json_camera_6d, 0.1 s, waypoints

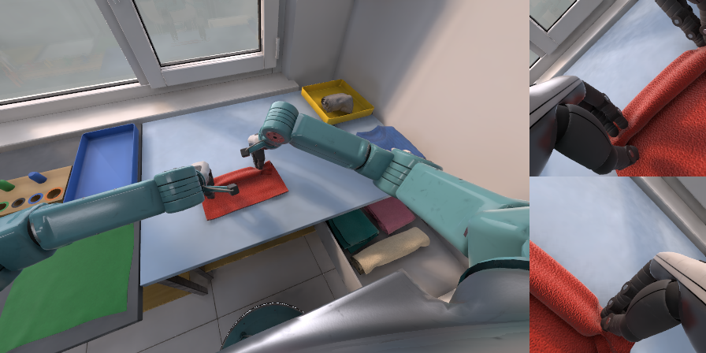R -20 -39 610, 1 70 71, -39 -65 65, 0, tips 15 36 125, 21 43 123, 4 49 126. L -156 36 550, 3 53 85, 30 80 -51, 24, tips 15 -27 124, 21 -66 125, 4 -66 125. Base. Head -20 54. Camera 1206, 0 -58 -81
{"right": {"position": [-0.020, -0.039, 0.610], "rotation": [-0.919, 0.288, -0.269, -0.394, -0.650, 0.650], "gripper": 0.000, "thumb": [0.015, 0.036, 0.125], "index": [0.021, 0.043, 0.123], "middle": [0.004, 0.049, 0.126]}, "left": {"position": [-0.156, 0.036, 0.550], "rotation": [0.954, -0.269, 0.134, 0.299, 0.803, -0.515], "gripper": 0.024, "thumb": [0.015, -0.027, 0.124], "index": [0.021, -0.066, 0.125], "middle": [0.004, -0.066, 0.125]}, "base": [0.000, 0.000, 0.000], "head": [-0.351, 0.951]}

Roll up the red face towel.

{"right": {"position": [-0.019, -0.038, 0.612], "rotation": [-0.920, 0.289, -0.266, -0.392, -0.644, 0.657], "gripper": 0.000, "thumb": [0.017, 0.053, 0.119], "index": [0.020, 0.039, 0.121], "middle": [0.005, 0.043, 0.123]}, "left": {"position": [-0.157, 0.025, 0.541], "rotation": [0.953, -0.273, 0.135, 0.300, 0.771, -0.561], "gripper": 0.024, "thumb": [0.016, -0.026, 0.124], "index": [0.021, -0.066, 0.125], "middle": [0.004, -0.067, 0.125]}, "base": [0.000, 0.000, 0.001], "head": [-0.341, 0.945]}
